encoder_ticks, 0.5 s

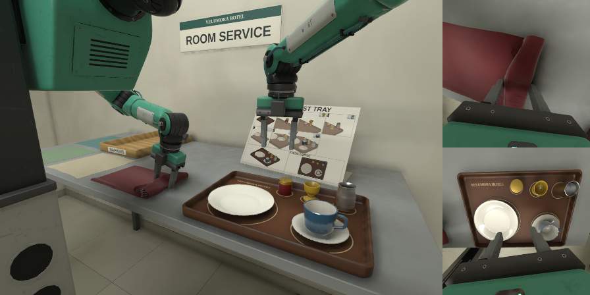R joints 63 91 -90 137 -110 72 -140, 329 -402 192, 0 0 -100, 16 -99 0, 60. L joints 52 5 -107 106 -127 99 109, 282 -29 24, -1 28 -96, 0 -96 -28, 57. Torso joints 788. Base. Camera -258 -571 335, 84 49 -25, 50 -86 0
2769,3085,1027,3604,799,2863,453,60,2642,2108,833,3249,608,3172,3284,57,788,0,0,2048

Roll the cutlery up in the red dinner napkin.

2769,3085,1027,3603,799,2863,452,60,2639,2106,830,3241,605,3168,3281,50,788,0,0,2048
